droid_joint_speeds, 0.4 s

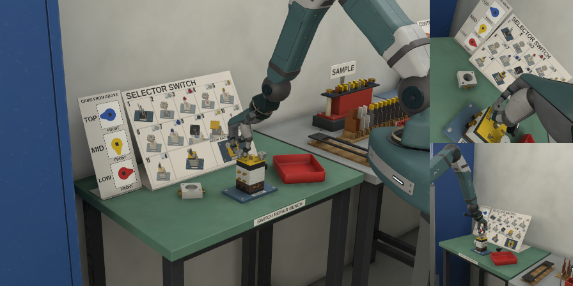R joints 57 39 118 -15 0, 359 -437 128, 0 0 -100, 54 -84 0, 11, tips 15 28 124, 15 64 126, 7 43 74. Torso joints 778. Base. Camera 698 1120 757, -16 -92 -36, -99 17 0

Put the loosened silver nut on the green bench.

[0.00, -0.02, 0.01, 0.02, 0.00, 1.00, 0.001, 0.020, -0.005, 0.003, -0.018, -0.005, 0.002, 0.001, -0.010, 0.000, 0.000, 0.000, 0.000]
